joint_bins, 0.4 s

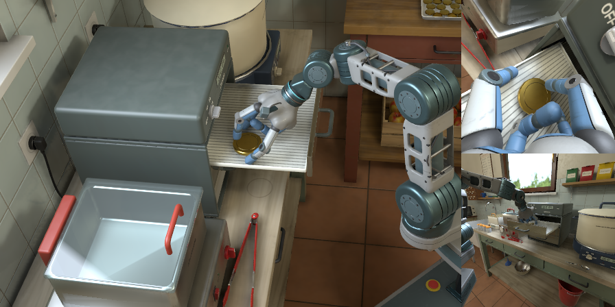R joints 9 81 4 108 -44 34 66, 426 -429 218, 58 -34 -74, -49 -87 1, 99, tips 0 -63 161, 31 0 158, 0 55 161, 23 0 99. Torso joints 566. Camera 1001 532 1326, -33 -61 -72, -82 56 -10

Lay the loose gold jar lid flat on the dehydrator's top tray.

111 147 141 116 127 128 127 202 128 127 128 128 128 128 128 129 127 128 128 128 150
